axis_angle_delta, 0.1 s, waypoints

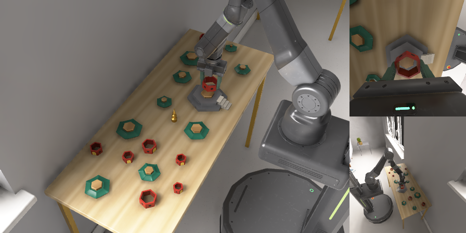R 465 -127 784, -1 -1 -100, -100 -9 1, 59. Base. Camera 59 966 1852, 31 -60 -74, -89 -47 0

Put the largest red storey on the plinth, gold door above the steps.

position: 0.3 1.1 -1.6; rotation: 0.08 0.00 -1.00 6.5; gripper: 5.1
base: 0.0 0.0 0.0
